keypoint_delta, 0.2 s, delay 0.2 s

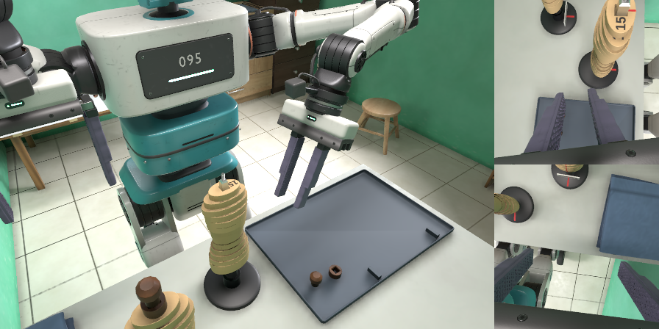R -278 315 356, 0 100 0, -84 0 -54, 128. L 73 419 456, -29 91 -29, -71 -1 71, 35. Base. Camera 672, -1 60 80, 100 2 0

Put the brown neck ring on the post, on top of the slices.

R500501500499499500499499500 L551581502507501482519500495 B500500500
